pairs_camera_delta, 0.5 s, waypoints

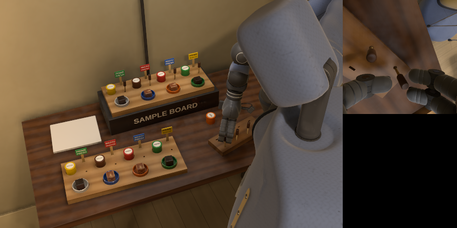R 212 94 1733, -13 88 46, -19 43 -88, 22, tips 0 -23 159, 15 22 160, -15 21 160. Base. Camera 1298, -4 -75 -66

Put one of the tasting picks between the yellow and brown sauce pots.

position x=+0 y=+6 z=+6 rotation rx=+0.2 ry=+0.0 rz=+0.1 grip=-6 thumb thumb_x=+0 thumb_y=+5 thumb_z=+0 index index_x=+0 index_y=-5 index_z=+0 middle middle_x=+0 middle_y=-5 middle_z=+0 | base forward=+0 left=+0 turn_left=+0.0
